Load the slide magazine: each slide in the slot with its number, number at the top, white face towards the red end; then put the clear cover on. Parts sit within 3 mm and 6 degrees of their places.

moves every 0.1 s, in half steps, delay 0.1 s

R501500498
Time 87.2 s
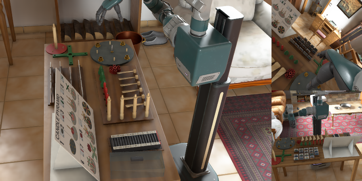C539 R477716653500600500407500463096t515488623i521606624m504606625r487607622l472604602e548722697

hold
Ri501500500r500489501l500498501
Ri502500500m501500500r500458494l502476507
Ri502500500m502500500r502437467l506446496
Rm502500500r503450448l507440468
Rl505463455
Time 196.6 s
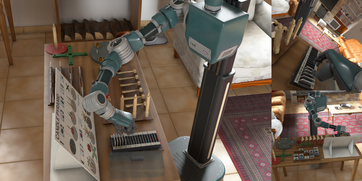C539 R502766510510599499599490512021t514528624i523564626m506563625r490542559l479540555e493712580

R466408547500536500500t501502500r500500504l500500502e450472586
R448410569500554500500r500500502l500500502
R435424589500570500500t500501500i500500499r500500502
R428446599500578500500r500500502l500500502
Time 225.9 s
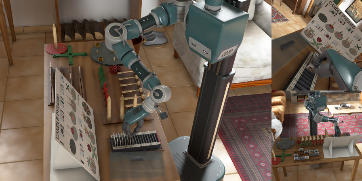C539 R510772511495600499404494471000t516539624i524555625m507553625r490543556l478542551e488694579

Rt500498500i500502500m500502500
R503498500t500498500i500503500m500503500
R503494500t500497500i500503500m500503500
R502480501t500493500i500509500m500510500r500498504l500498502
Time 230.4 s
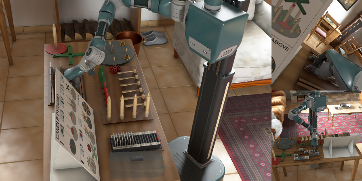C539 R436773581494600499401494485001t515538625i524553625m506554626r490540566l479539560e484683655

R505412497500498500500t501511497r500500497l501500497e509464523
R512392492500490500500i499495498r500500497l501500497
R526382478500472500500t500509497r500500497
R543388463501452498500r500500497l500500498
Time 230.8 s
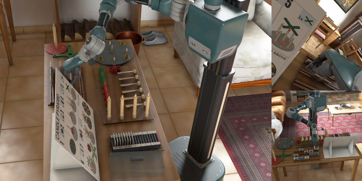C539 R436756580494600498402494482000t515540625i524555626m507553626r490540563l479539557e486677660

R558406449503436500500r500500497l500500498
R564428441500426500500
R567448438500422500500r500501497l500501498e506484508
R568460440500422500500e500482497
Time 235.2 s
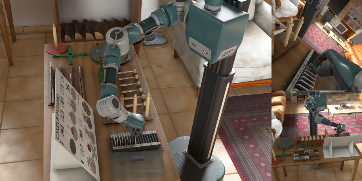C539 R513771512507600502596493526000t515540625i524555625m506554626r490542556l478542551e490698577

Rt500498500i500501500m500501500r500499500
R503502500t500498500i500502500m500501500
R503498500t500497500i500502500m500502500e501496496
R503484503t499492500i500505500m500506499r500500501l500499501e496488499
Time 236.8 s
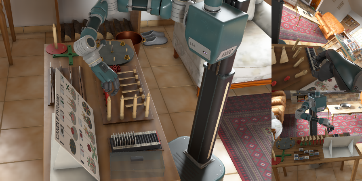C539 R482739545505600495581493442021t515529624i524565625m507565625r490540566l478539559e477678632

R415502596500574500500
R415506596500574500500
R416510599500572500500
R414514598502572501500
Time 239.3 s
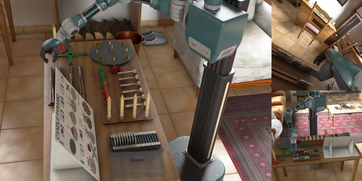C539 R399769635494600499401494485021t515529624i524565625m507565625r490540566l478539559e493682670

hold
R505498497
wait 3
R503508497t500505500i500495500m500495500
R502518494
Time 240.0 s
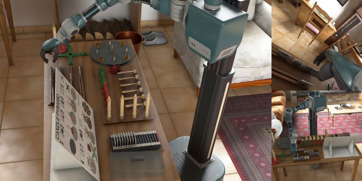C539 R399769634494600499401494485021t515529624i524565625m507565625r490540566l478539559e493682670

R502524494500498500500t500505500i500495500m500495500
R504522495t500505500i500495500m500494500
R506514499t500505500i500495500m500495500
R504504498t500505500i500495500m500494500
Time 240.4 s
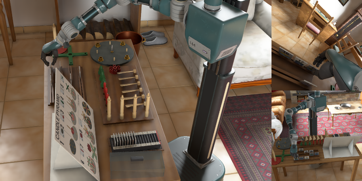C539 R399773634494600499401494484009t515535625i524559625m507559626r490540566l478539559e491683668

R504500498t500505500i500494500m500494500
R504498498i500495500m500498500
R506492499t500505498i499499499m499498498
R506484499t501509496i498498498m499496497r500500497l501500497
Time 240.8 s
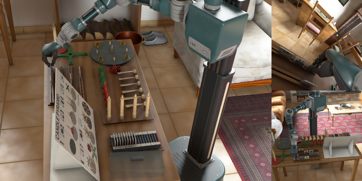C539 R399774634494600499401494484000t515538625i524553626m507554626r490540566l478539559e491684668

R504462498t501509496
R507440495t501509497i499496499m500494498r500500497
R521418484500490500500r500500497l500500498
R539410465498474499500i499495498m500495498l500500498
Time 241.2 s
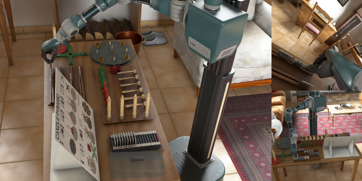C539 R399767633494600499401494484000t515540624i523554625m506553625r490540563l479539557e493682671

R560418440498456499500r500500497l500501498
R577434419500442500500r500500497l501501498
R588446406501434498500
R592452405501430498500i500496499r500501498l500501498
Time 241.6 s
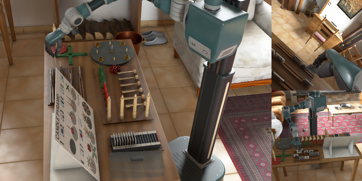C539 R410750623494600497410493457000t515539624i523554625m507553626r491540559l479540554e500679679

R593456403498430499500
R593460403498430499500
R594462402500428497500r499501499l500501499
R593464400500426497500e475492480
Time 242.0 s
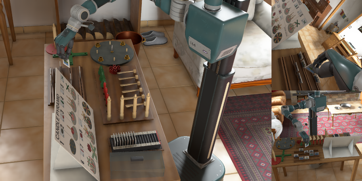C539 R429741603496600495441494420000t515539624i524554626m507553626r491541557l479541552e503678681

R594468399498428499500
R594470399498428499500r500501499l500500499
R597476398500428497500
R595478397500426497500
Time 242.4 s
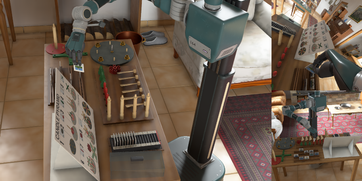C539 R448734583499600494488494401000t515539624i524554626m507553626r490542556l478542551e497677676

R597480398500426500500
R597482398500426500500
R597488398501428498500
R597492398501428498500
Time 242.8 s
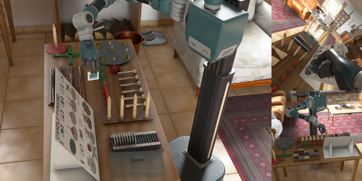C539 R467730563502600494540494409000t515539624i524554626m507553626r490542556l478542551e486677661

R596496400498428499500
R596502400498428499500
R596512400500428500500
R597522401500428500500
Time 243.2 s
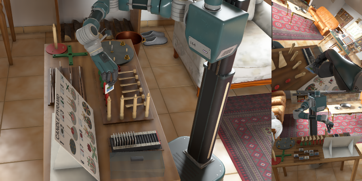C539 R487730542505600496581494441000t515539624i524554626m507553626r490542556l478542551e477680635

R595536404500430500500e502470338
R588548409500434500500
R575568419500442503500
R569590435500452500500e540552373
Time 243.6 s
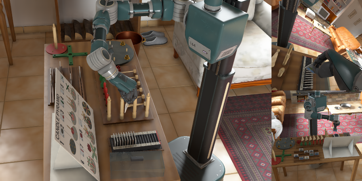C539 R506736522506600499599494488000t515539624i524554626m507553626r490542556l478542551e477678602

R546590457500468500500e536544416
R526580478499482502500
R512560492499492502500
R505536497
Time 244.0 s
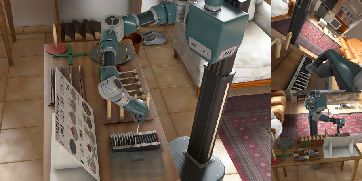C539 R516755512507600501599493514000t515539624i524554626m507553626r490542556l478542551e484688583

R501518498
hold
hold
hold
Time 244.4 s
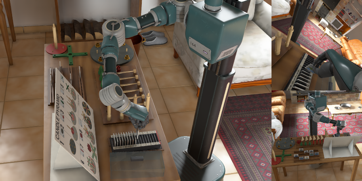C539 R516760512506600501599493515000t515539624i524554626m507553626r490542556l478542551e486691582

hold
hold
hold
R502500501
hold
R502500501
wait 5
R502514504501488496500
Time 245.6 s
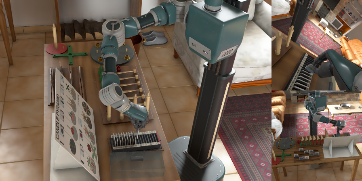C539 R516760512506600501599494515000t515539624i524554626m507553626r490542556l478542551e485691582

R501528506501480493500
R503534503501484493500
R503530500
R503528500
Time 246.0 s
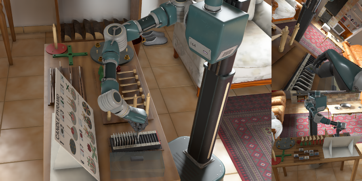C539 R516765513511599502596489525000t515539624i524554626m507553626r490542556l478542551e488695579

R504528501e508510491
R503522500
R500516500
R502508501
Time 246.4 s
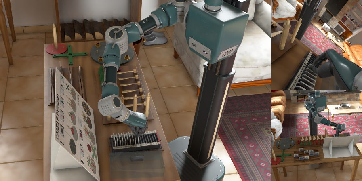C539 R516770513511599502596489525000t515539624i524554626m507553626r490542556l478542551e489698578

hold
hold
hold
R503502500t500504499i499498499m500497499
Rt500499500i500499500m500499500
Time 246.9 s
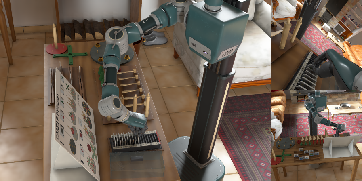C539 R516771513511599502596489525000t515540624i524554626m507553626r490542556l478542551e489698578

R503504500i500501500m500501500
Rt500498500i500502500m500502500
R502502501t500498500i500503500m500503500
R502496501t500496500m500503499
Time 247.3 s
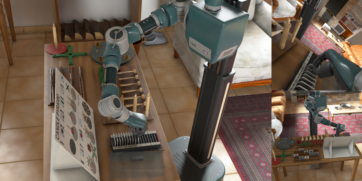C539 R516771513511599502596489525001t515539624i524555626m507555626r490542556l478542551e489698578

R502482501t500489500i500508499m500509499r500500503l500499503
R503464503500502500500t500489500r500499503
R499438507500508500500t500494500i500506500r500498507l501498506
R494418516500516500500t500499500r500499505l500499503e470454540
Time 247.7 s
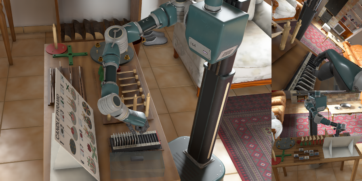C539 R516768513511599502596489524017t515530624i524562625m507563625r490542558l478541553e488697579

R484406538499532502500r500500504l500500503e455442577
R472404562499548502500m499500500r500500502l500500502e449442619
R461418582500564500500r500500502e455452652
R456438591500574500500r500500502e470462665
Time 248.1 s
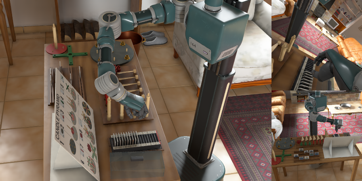C539 R512750520509600499600491503021t515529624i524565626m507565625r490541564l478540557e479686595

R455462592500578500500l501500501e489474670
R455476592500576500500e507480664
R453488588500576500500e522480656
R450496586500576500500l500499501
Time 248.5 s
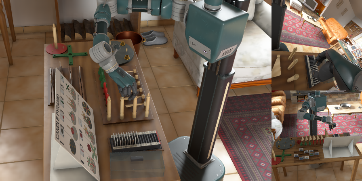C539 R502740539507600495587491451021t515529624i524565626m506565625r490541566l479540559e476679631

R447502583500576500500
R445508579500576500500
R442512574500576500500
R440516570503576500500
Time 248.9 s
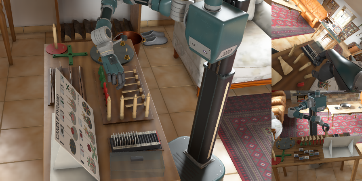C539 R490740557503600492548491413021t515529624i524565626m506565625r490541566l479539560e486677659

R435518563503578500500
R432522558502578501500
R428526552500576500500
R422530547500576500500
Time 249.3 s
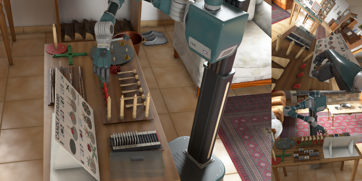C539 R476744570499600492494492400021t515529624i524565626m506565625r490541566l479539560e496678675

R417534538502578501500
R411536530502578501500e485500487
R404538519502578501500
R395540511502578501500
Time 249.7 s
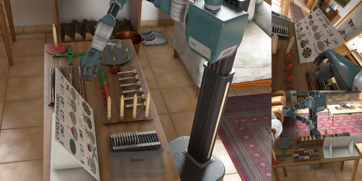C539 R459751579496600494443493418021t515529624i524565626m506565625r490541566l479539560e498679677

R391546503502578501500
R390548495502574501500
R405544486502562501500
R426540486502548501500
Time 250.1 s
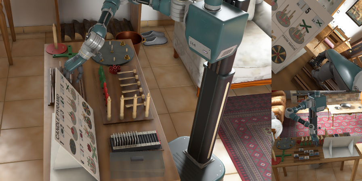C539 R436761580495600497409494460021t515529624i524565626m506565625r490541566l479539560e489682664

R454532490502530501500e475514446
R477522494502516501500
R491512495502508501500
hold
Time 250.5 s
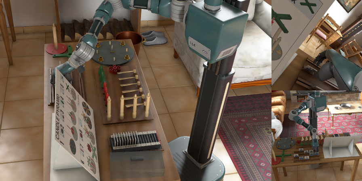C539 R424768578494600499402494483021t515529624i524565626m506565625r490541566l479539560e483685652

R501500498
hold
hold
R502510501t500504500i500494500m500495500
R500520503
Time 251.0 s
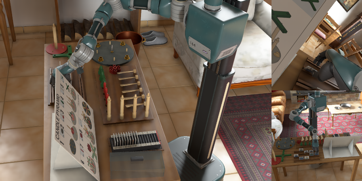C539 R424769578494600499401494484020t515529624i524564626m506564625r490541566l479539560e482685651

R500524503i499494500m500495500
R502520501499502502500t500503500i499494500m500495500
R503514500t500503500i500494500m500495500
Rt500503501i500494500m500495500
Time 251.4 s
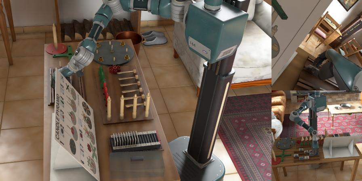C539 R423774578494600499401494485008t515534624i524556626m506557625r490541566l479539560e482687650

R503500500t500503500i500495499m500495500
R503498500t499504500m500495500
R503492500t499506500
R503482500t500505499i499498500m500499499
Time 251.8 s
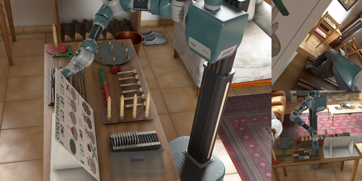C539 R423774578494600499401494485001t515536625i524551625m506552626r490541566l479539560e482688650

R503462500t501509497i499496499m500497498r500500497l500500498
R506440499i499494498m500496497l501500497
R515414497t501510497i499493498m500494498r500500497e507464524
R528398495m500494498r500500497l501501497e510460529
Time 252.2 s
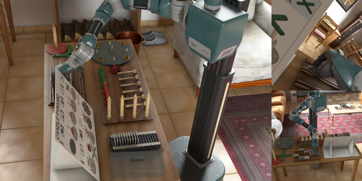C539 R424765578493600499401493485000t515537625i524551626m506552625r490540563l479539557e483686652

R558400486r500500497e511468527
R589414477m499495497r500500497l500500498e509472523
R606428466500500497500r500500497l500500498e505480509
R612438455e497488495
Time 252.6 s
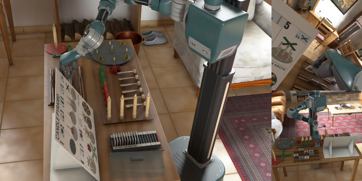C539 R437746575493600499401493485000t515537625i524550626m507551626r490540560l479540554e485678658

R613448445t502511497r500501498l500501498e488486474
R613456435e477484452
R610464427e471486432
R607470420r499501498l500501499e468488406
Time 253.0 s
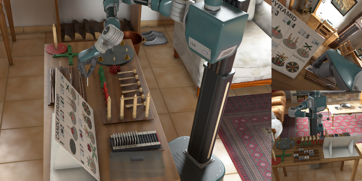C539 R459735564494600499401494485000t515537625i525550626m506551625r490541558l479540552e483675653

R605476413e469488394
R605482410e474490380
R602490408500498500500e484496372
R599498408e494502366
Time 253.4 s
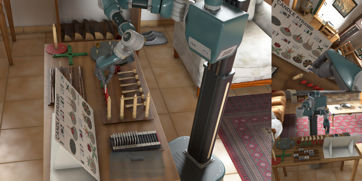C539 R481731547494600499401494485000t515537625i525550626m506551625r490542556l478541551e477673631

R598508407e508508359
R596518408e519492360
R597534414e534474362
R592546420e543488369
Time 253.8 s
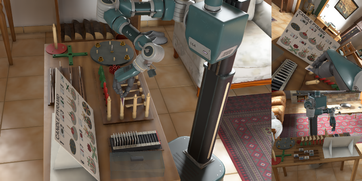C539 R500733528494600499401494484000t515537625i525550626m506551625r490542556l478541551e478673601

R583570431e545532389
R570590446e541558412
R548592467
R527576483
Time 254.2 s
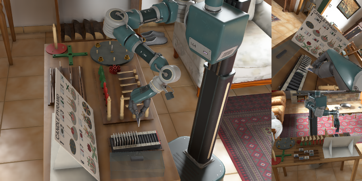C539 R516749515494600500401494484000t515537625i525550626m506551625r490542556l478541551e487676576

R512556495
R506536499
R501518498
hold
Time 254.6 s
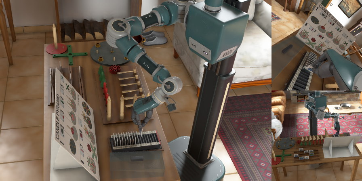C539 R519760513495600499401494484000t515537625i525550626m506551625r490542556l478541551e490685572

R503500500
hold
Rt503511496i498494498m500496498r500501500
hold
hold
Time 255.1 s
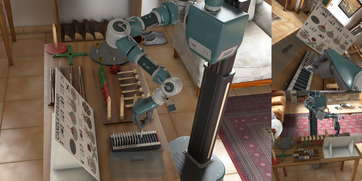C539 R519760513495600499401495484000t516537625i524550626m507552625r490542556l478541551e490686572

R497514500495500496500
R494528501492502494500e493514515
R496534502494502495500e497518510
R503532500e502516501
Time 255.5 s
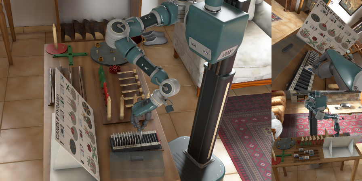C539 R518764513498600496401497485000t516537625i524550626m507551625r490543556l478541551e489687574

R503530500
R503526500
R503520500
R503514500
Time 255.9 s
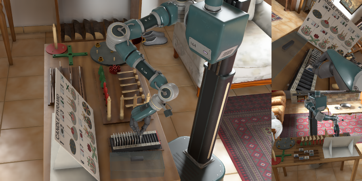C539 R518770513498600495401497485000t516537625i524550626m507551625r490543556l478541551e490691574

R503508500
hold
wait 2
Rt501506498i499497499m499498499
R502500501t499500500i500501500m500499500
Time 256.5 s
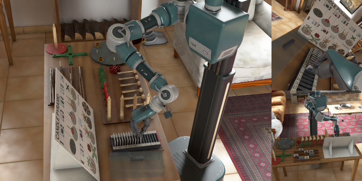C539 R518771513498600495401497485000t516537625i524550626m507551625r490543556l478541551e490692574

Rt500499500m500501500
Rt500499500i500502501m500502500
R503500500t501499500i501506502m500503500
Rt501498500i501507502m500504500
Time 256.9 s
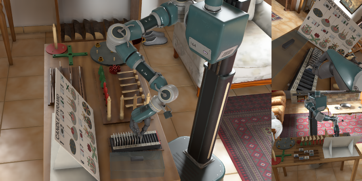C539 R518771513498600495401497485002t515534625i524549625m507552625r490543556l478541551e490692574

Rt500493500i500511500m500509500r500499502l500499502
Ri499511499m500510500r500498506l501497503
Rt499497499m500508500l501498505
Ri500504499
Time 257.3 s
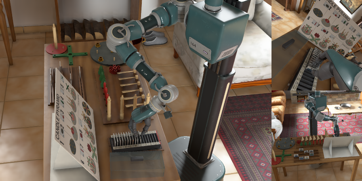C539 R518772513498600495401497485017t516529625i524560626m507561625r490541559l478540553e490692574

Rr500500502l500500503
Rr500500502
Rr500500502l500500502
R503500500r500500502
Rr500500502l501500502
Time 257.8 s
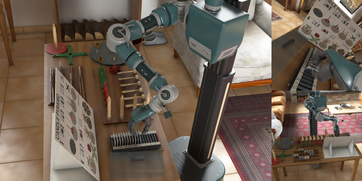C539 R518772513498600495401497485021t515529624i524564625m507565625r490541564l478539558e490692574

R503498500
R503486500
R502470501
R496450505e488464508
R489428514
